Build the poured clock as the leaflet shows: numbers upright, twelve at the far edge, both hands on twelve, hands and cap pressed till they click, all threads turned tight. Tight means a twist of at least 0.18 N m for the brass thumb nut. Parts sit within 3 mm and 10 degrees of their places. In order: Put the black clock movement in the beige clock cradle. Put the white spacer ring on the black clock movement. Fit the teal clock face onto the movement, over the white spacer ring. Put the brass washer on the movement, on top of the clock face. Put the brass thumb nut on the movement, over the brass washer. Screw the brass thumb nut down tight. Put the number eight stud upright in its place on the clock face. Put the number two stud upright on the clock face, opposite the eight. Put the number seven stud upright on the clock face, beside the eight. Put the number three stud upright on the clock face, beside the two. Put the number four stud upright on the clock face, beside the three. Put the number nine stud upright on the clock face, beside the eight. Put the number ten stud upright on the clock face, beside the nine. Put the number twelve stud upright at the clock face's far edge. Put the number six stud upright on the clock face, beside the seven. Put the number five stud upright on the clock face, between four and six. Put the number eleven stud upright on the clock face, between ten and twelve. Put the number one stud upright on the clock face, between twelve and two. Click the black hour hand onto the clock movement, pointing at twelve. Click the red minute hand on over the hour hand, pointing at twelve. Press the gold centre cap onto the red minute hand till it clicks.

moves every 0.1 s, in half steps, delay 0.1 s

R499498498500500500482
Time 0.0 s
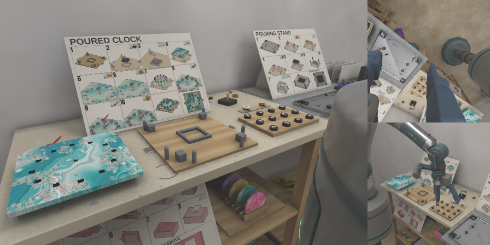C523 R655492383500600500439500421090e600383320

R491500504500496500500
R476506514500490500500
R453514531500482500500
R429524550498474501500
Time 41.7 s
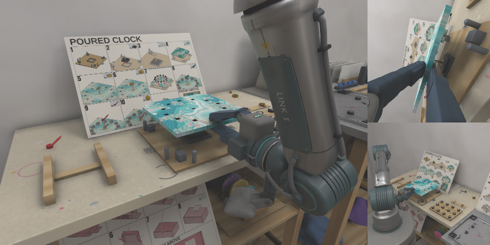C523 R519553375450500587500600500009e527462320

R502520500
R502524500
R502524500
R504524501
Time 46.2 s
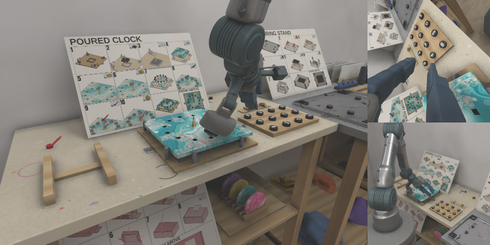C523 R550552403535573558459568439031e560420343

R526506614453530538500
R541516607457532540500
R553524600460532541500
R562530594464532542500
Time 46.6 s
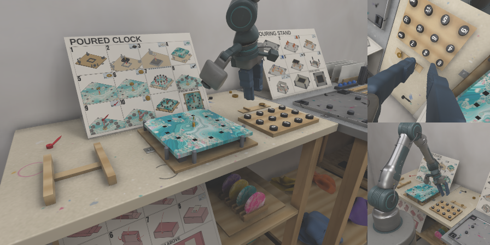C523 R556555427521595521430530435031e578418365

R567530592468534545500
R568532590470534546500
R556526578477528542500
R539518556486520531500
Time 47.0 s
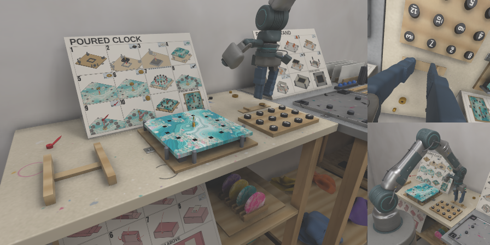C523 R570562448491599495413490453031e596427386

R522508528493512519500
R508502508498506508500
hold
hold
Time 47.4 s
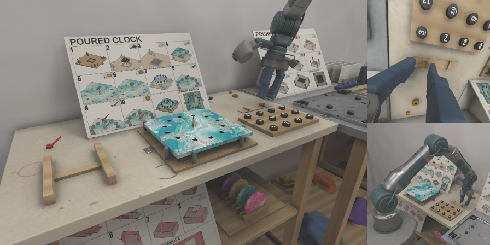C523 R574564454478597491411476461031e604434394

hold
hold
R500498494
R498498493
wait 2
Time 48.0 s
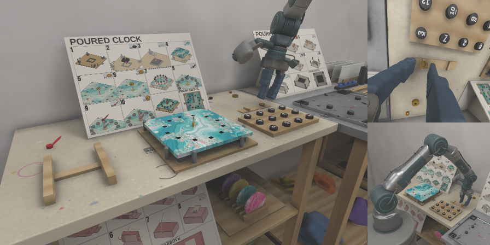C523 R574564454479597491411477460031e604434394

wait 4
R499504498500500500496
R497514497
R494524499
R494528499
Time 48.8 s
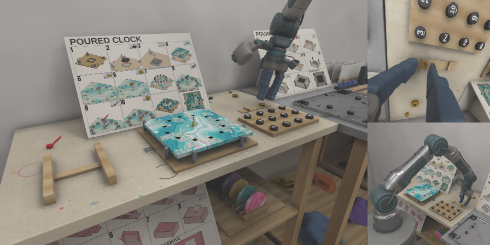C523 R573565454479597491411477460027e603435395

R496522499
R499512498
R500506498
R502504499
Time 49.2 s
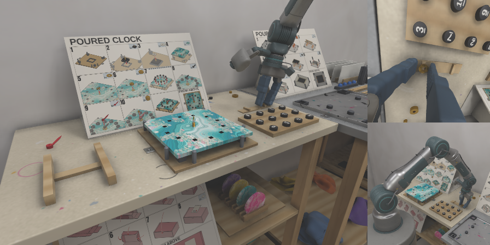C523 R572571454479597491411477460027e602438397

R500502498500500500487
R500502498
hold
R501500496500500500500
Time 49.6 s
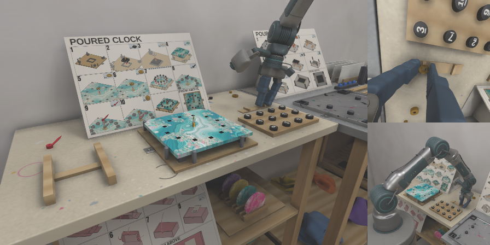C523 R573571454479597491411477460020e602439397

R499500496
hold
hold
hold
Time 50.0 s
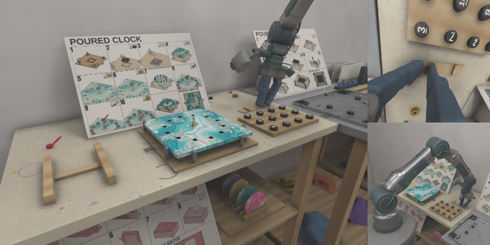C523 R573571454479597491411477460014e602439397

R499492496
R499486496500500500517
hold
R499492498
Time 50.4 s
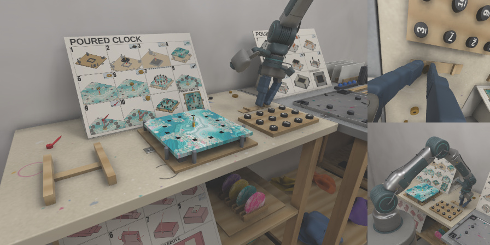C523 R573570454479597491411477460013e602438397

R500496498
hold
hold
hold
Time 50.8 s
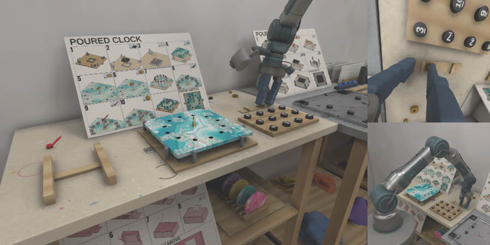C523 R573570454479597491411477460031e602438396

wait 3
R497496495500496498514
R495494495503492495524
R489490493507488489500
R486490490508486485500
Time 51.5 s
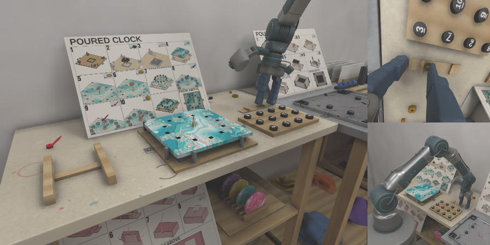C523 R572569454482598492412480457055e601437396

R485498488508490485500
R488504491505496487500
R494506492504498491500
R497506497
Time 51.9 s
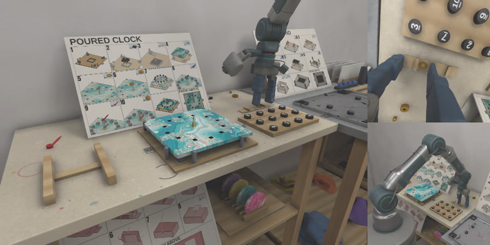C523 R569570452493600495413491451055e596436393

hold
R500498498
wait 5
R501500496
R503502497
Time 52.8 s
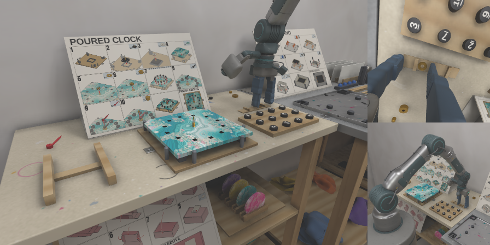C523 R569570452493600496414492450055e595436393

R502504499
R502502499
R502500499
hold
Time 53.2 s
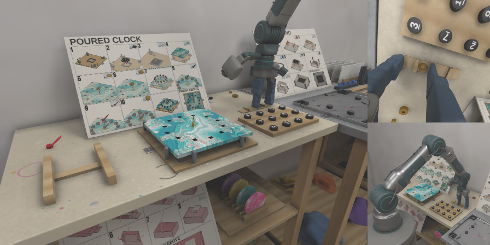C523 R569571452493600496414492450055e595437394

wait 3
R502500499
hold
hold
R504500499
R506500500
R506500500
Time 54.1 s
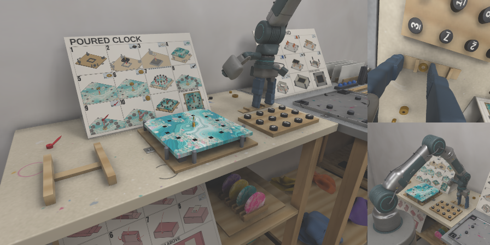C523 R569571452493600496414492450055e595437394

R506500500
hold
R502498499
hold
R502494499
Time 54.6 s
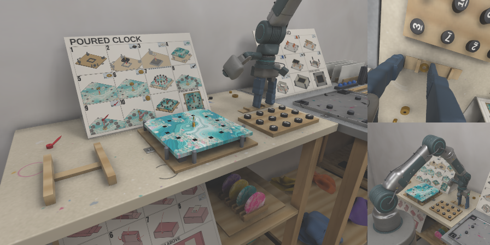C523 R570571452493600496414492450055e596437394

R502492499
R504488499
R504488501
R504488501
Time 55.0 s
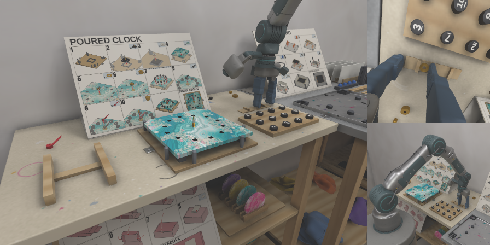C523 R570571452493600496414492450055e596437394

R503488503
R506488501
hold
R500494498
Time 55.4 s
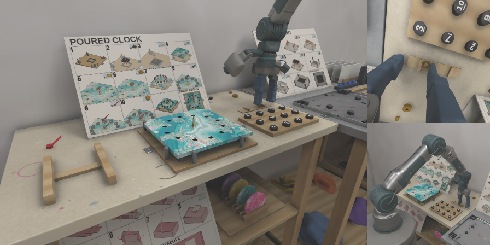C523 R571569453493600496414492450055e597436393

hold
hold
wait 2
R499496496
hold
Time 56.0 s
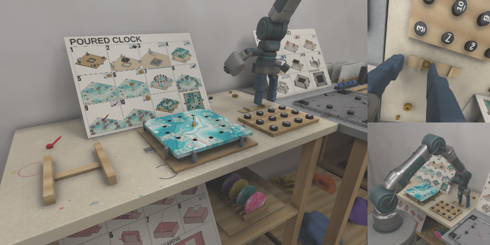C523 R571569453493600496414492450055e597436393

hold
hold
R500496498
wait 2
R496500491
R493504486
R493508488
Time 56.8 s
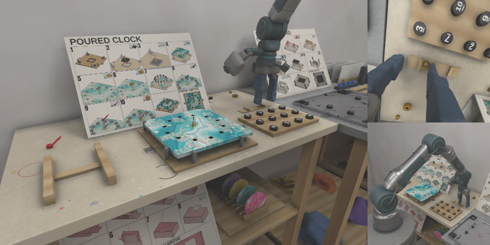C523 R571569452493600496414492450055e596435393

R495510495
R499510498
R500506498
R504500499
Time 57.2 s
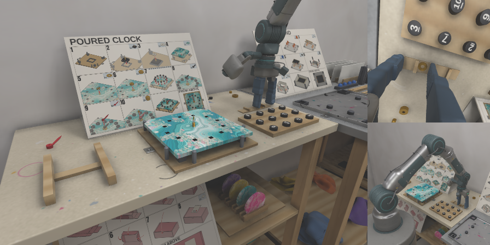C523 R570571451493600496414492450055e595436393

R506498500
R506498500
R506498501
hold
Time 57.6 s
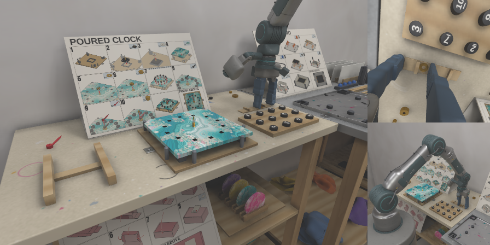C523 R570571452493600496414492450055e596437394

hold
hold
R500496498
R500492498
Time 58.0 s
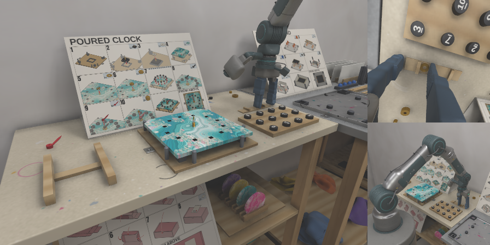C523 R571571452493600496414492450055e596437394

R500490498
R502490499
hold
hold
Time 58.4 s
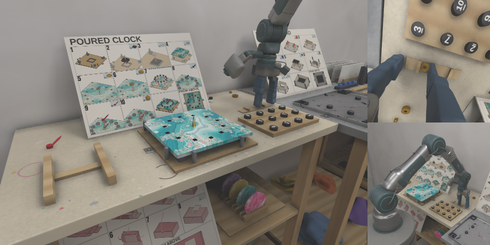C523 R571570452493600496414492450055e596436393

R501496496
hold
hold
hold
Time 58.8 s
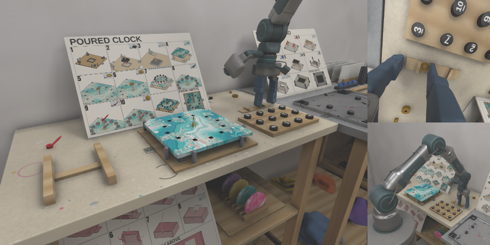C523 R571570452493600496414492450055e596436393

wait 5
R497500497
R495502495
R497502495
R499502498
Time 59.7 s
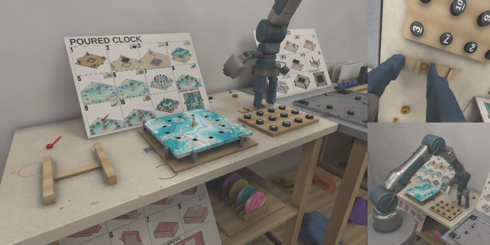C523 R570571452493600496414492450055e596436393

R502502499
R504500499
R506498500
R506498501
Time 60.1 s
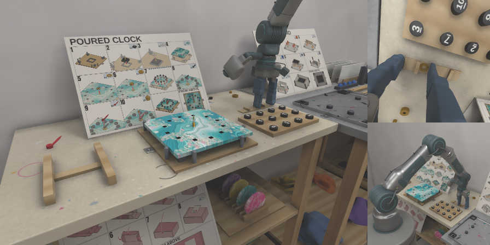C523 R571571452493600496414492450055e596437394

hold
R504498501
hold
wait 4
R504496499
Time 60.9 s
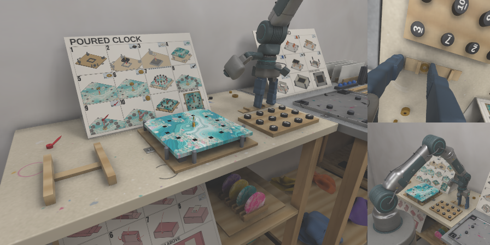C523 R571571452493600496414492450055e596437394

R504494499
R504490499
R504490499
R504492501
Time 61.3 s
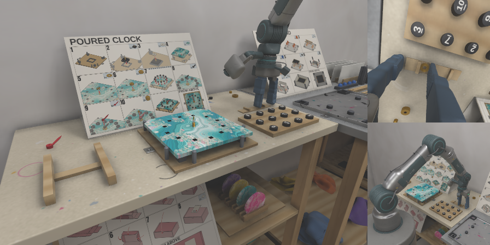C523 R571571452493600496414492450055e596436394

hold
hold
hold
hold
R502496499
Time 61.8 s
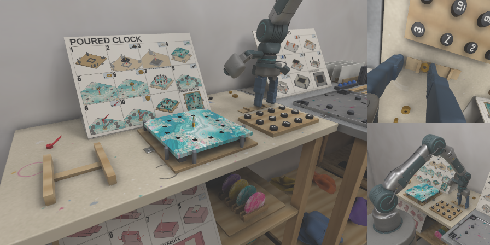C523 R571570452493600496414492450055e597436393

hold
hold
hold
R504494499
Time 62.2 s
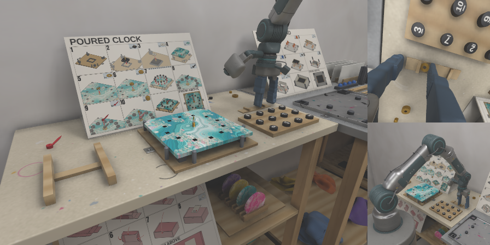C523 R571570452493600496414492450055e597436393

R504492501
R504492501
R504492501
R506492501
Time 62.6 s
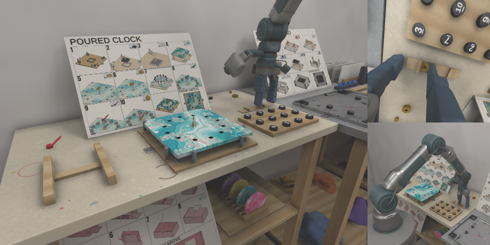C523 R571569452493600496414492450055e597436393

R506492500
hold
R502498499
hold
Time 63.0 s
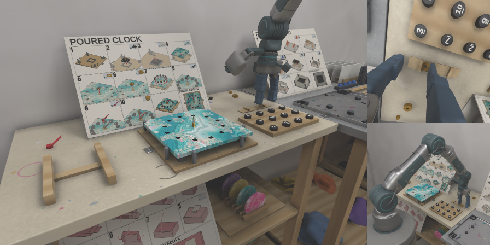C523 R572568452493600496414492450055e597435393

hold
hold
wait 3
R502496499
R504496499
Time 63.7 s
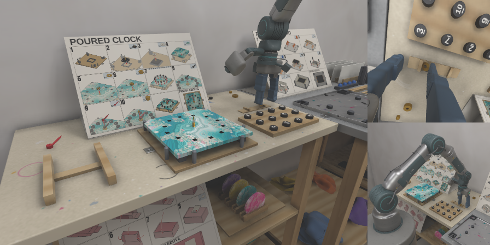C523 R572568452493600496414492450055e597435393

R504494499
R504496499
R504496499
R504496499
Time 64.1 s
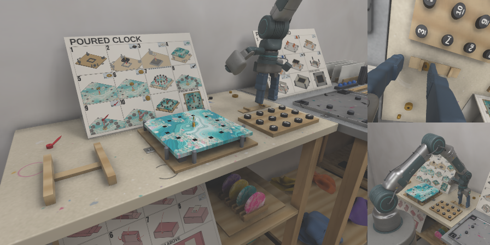C523 R572568453493600496414492450055e597435393

R504496499
R504496499
R504496499
hold
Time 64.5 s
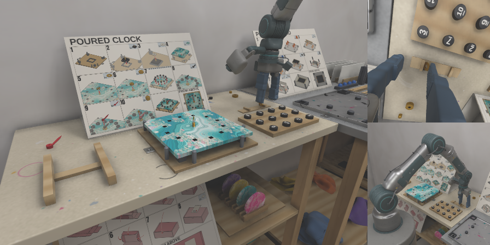C523 R573567453493600496414492450055e598434393

hold
hold
hold
hold
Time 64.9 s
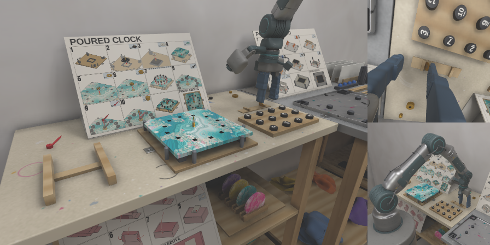C523 R573567453493600496414492450055e598434392

hold
R502498499
R504496499
R506496501
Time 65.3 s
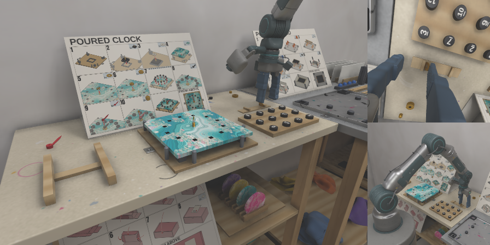C523 R573567453493600496414492450055e598434392

R508498502
R508498502
R506498500
R504498499
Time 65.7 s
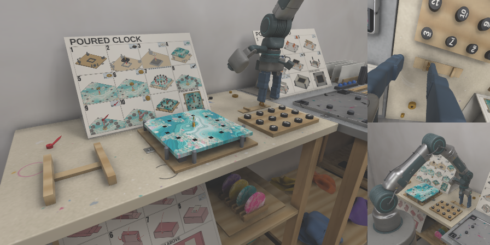C523 R575566454493600496414492450055e599434393

R504498499
R502496499
R502494499
R500492498
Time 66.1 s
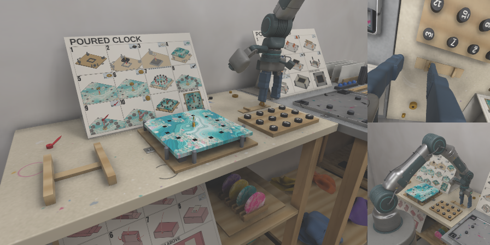C523 R575566454493600496414492450055e599434393

R499490498
R493492494
R488494491
hold
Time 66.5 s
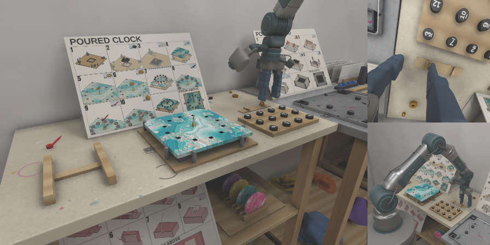C523 R575565454493600496414492450055e599434392

hold
R500498498
hold
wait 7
R501506496
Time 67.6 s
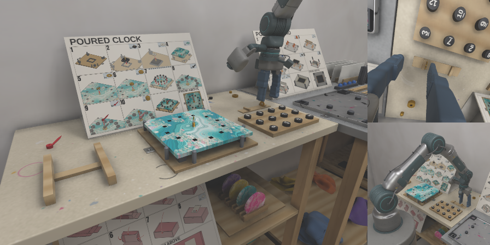C523 R574565454493600496414492450055e599433392

R499514496
R501516496
R500512498
R502506499
